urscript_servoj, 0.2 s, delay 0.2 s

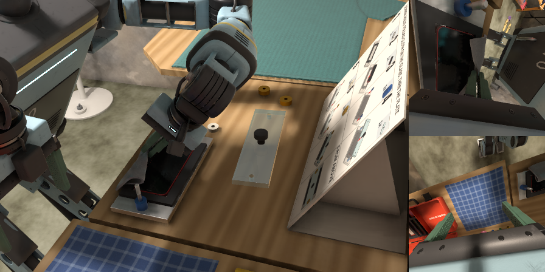R joints 135 63 -72 133 114 -107 75, 359 -261 192, 0 0 -100, 0 100 0, 110. L joints 119 22 -92 102 -53 92 -5, 342 43 64, -67 -5 -74, -74 -7 67, 4. Torso joints 304. Camera 799 -549 635, -39 70 -60, 90 42 -9
servoj([2.3484, 1.0913, -1.2500, 2.3167, 1.9810, -1.8603, 1.3010]) # right
rq_move(0) # right
servoj([2.0802, 0.3901, -1.5987, 1.7839, -0.9174, 1.6057, -0.0912]) # left
rq_move(245) # left
set_torso([0.304])

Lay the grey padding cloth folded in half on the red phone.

servoj([2.0624, 0.3767, -1.6026, 1.7034, -0.9296, 1.6385, -0.1505]) # left
